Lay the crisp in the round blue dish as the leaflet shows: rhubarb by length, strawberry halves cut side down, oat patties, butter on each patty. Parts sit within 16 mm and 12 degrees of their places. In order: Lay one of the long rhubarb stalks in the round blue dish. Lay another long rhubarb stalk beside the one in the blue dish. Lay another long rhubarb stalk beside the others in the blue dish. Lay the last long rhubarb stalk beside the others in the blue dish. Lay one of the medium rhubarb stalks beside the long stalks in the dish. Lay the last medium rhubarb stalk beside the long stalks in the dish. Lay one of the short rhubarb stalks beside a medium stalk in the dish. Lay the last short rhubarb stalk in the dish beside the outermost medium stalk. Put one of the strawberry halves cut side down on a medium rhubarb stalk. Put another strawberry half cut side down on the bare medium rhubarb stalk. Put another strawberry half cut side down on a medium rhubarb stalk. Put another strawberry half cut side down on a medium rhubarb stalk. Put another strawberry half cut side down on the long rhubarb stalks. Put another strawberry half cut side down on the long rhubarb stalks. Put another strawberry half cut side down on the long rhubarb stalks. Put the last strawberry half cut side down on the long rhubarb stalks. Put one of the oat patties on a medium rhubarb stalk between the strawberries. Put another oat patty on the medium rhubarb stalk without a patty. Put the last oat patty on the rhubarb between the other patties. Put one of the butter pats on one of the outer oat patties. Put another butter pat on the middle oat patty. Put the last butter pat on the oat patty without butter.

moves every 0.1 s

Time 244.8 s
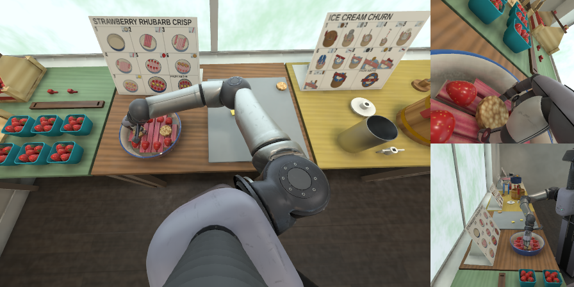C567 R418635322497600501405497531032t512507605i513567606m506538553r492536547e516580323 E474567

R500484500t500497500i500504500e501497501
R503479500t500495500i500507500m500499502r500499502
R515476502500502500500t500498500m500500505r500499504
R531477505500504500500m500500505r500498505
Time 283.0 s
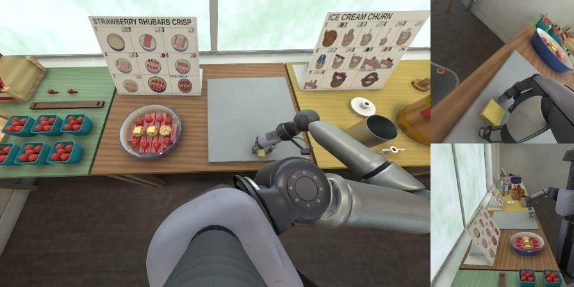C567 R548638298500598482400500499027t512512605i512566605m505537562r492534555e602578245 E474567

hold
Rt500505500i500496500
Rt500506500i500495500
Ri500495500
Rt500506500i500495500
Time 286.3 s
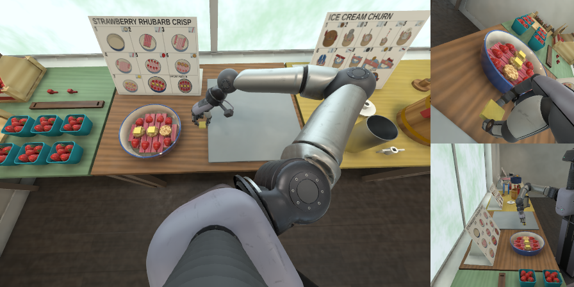C567 R485624325501598482400501498013t513520605i513556605m506538553r492536547e578564311 E474567

R431500504
R431500501
R431500499
R435500496e439498519
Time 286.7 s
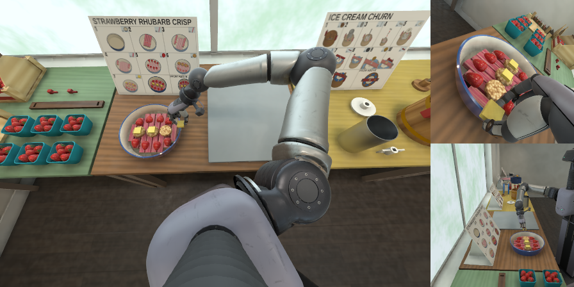C567 R463624325501598482400500497013t513520605i513556605m506537553r492536547e558560322 E474567

R441500495
R453500494
R466500495
R480500497t501509498i501491498
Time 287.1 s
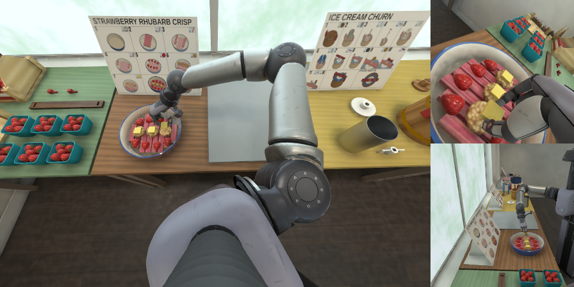C567 R448624324501598482400500498013t513520605i513556605m506537553r492536547e542560325 E474567

Rt500505499i500494499
Rt500504499i500496499m500500501r500500501
R499499499m500500502r500499502
Rm500500503
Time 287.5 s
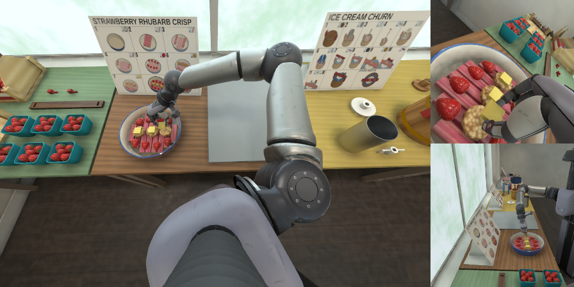C567 R447624324500598482400500498014t513520605i512556605m506537554r492536549e540560326 E474567

R500499499500499500500i501495499
hold
hold
hold
hold
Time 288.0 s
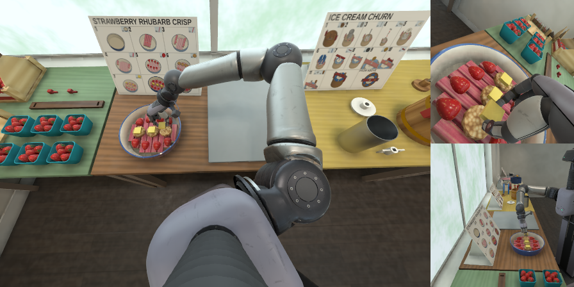C567 R447624324500598482400500497014t513520604i513556605m506537556r492535549e540560326 E474567

hold
hold
R500499498
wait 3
R499506498
R499513498501501500500
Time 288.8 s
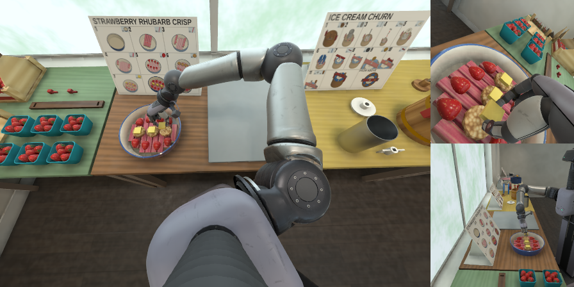C567 R447625324500598482400500497014t513520604i513556605m506537556r492535549e540560326 E474567

R499519498
R500521498
R500517499
R500513499
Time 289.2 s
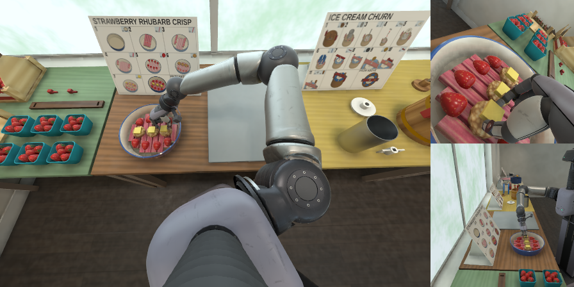C567 R447631323500598483400500498014t513520604i513556605m506537556r492535549e539562326 E474567

hold
hold
hold
R500499499t500504499i500496499
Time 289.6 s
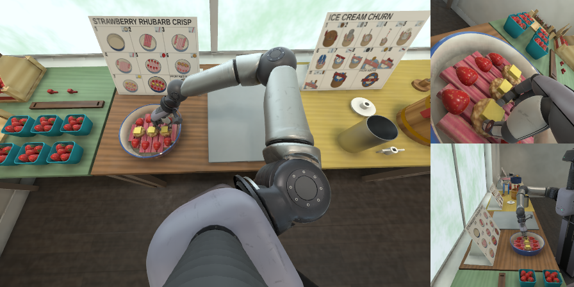C567 R447633324500598483400500498014t513520604i513556605m506537556r492535549e538562326 E474567

R500497499t500501500i500499500
R500494499t500499500i500501500
R499490499t500498500i500502500
R499484499t500497500i500503500
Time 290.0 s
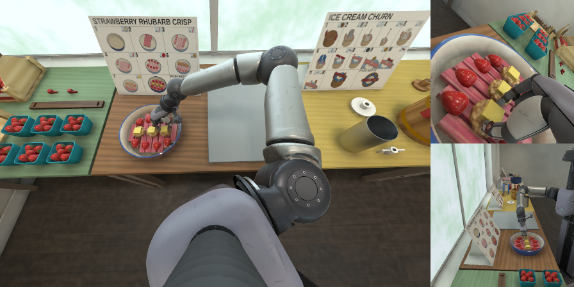C567 R447631323500598483400500498017t513518605i513558605m506537556r492535549e539562326 E474567

R500478499t500496500i500504500
R507471501502500500500t500489500i500512500m500499503r500499503e512489498
R515466503503500500500t500482500i500519500m500499504r500499504
R530467506505500500500t500478499i500524499m500500505r500499504
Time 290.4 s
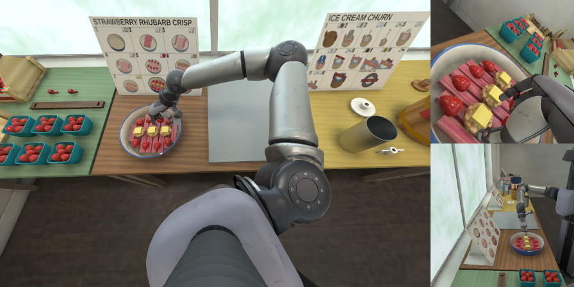C567 R450622324500599485400500498039t513504605i512575606m506536559r492534552e542559325 E474567

R543471509506500500500t500483499i500519498r500500503
R553478511506500500500t500489498r500500502
R557484513506500499500m499500501r500500502
R559490513506500499500e555506478
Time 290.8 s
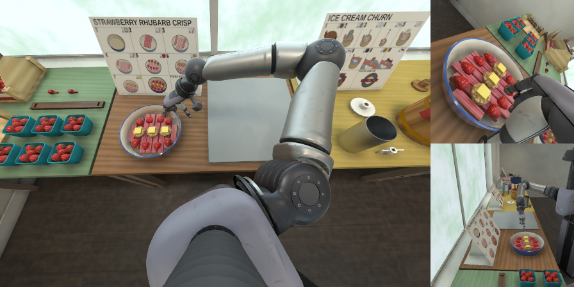C567 R466615329500600492400500498060t513490603i512589604m505537562r492534555e558555321 E474567

R559494513506499499500e554512475
R556497512506499500500
R550498511505500500500
R538499508504500500500
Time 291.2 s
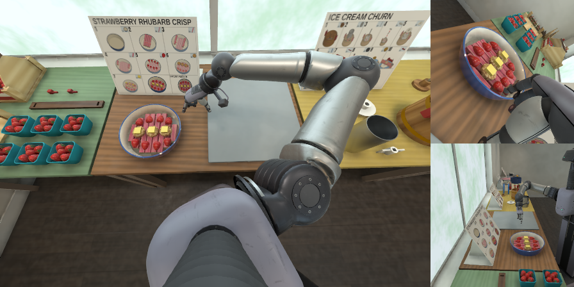C567 R484614333499600498400499498061t513489603i512589604m505537562r492534556e575558312 E474567

R526499505503500499500
R514500503
hold
R502500500
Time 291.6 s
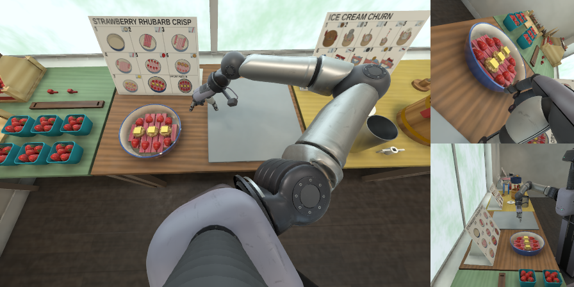C567 R490614334500600500400500498061t513489603i512589604m505537562r492534556e580560308 E474567

hold
hold
hold
hold
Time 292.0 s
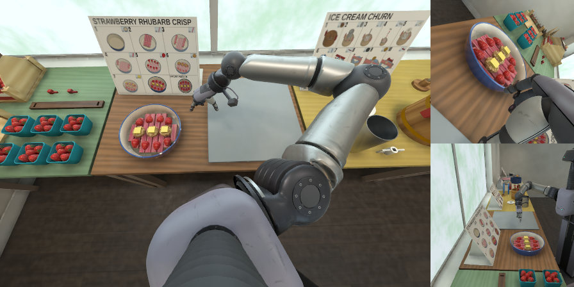C567 R490614334500600500400500498061t513489603i512589604m505537562r492534556e580560308 E474567

hold
hold
hold
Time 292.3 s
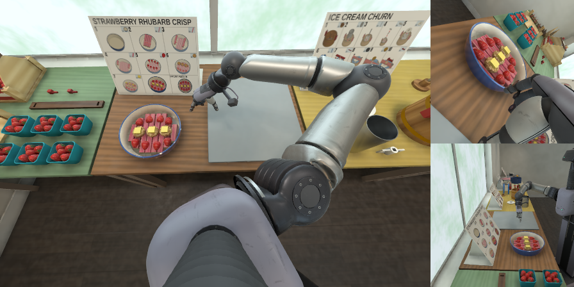C567 R490614334500600500400500498061t513489603i512589604m505537562r492534556e580560308 E474567

hold
hold
hold
hold
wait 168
done
